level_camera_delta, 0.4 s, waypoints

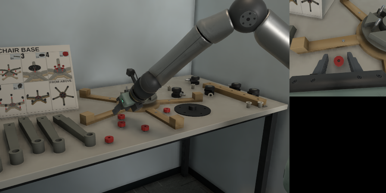R -91 383 1044, -51 65 55, 72 -1 69, 49. Camera 427, 0 30 95, 100 -1 0

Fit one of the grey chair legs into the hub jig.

R479479471465543530504
